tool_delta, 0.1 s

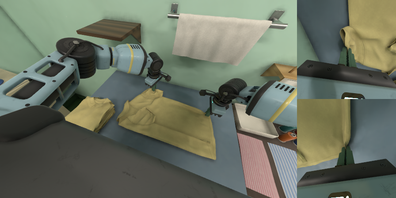R 337 495 285, 1 100 3, 33 -3 94, 2. L 37 477 465, 4 100 8, -65 9 -75, 3. Base. Head 20 52. Camera 524, 0 78 62, 100 0 0

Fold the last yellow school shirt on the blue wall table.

R499497493498500500499 L503509485504499497497 B500500500 E500499
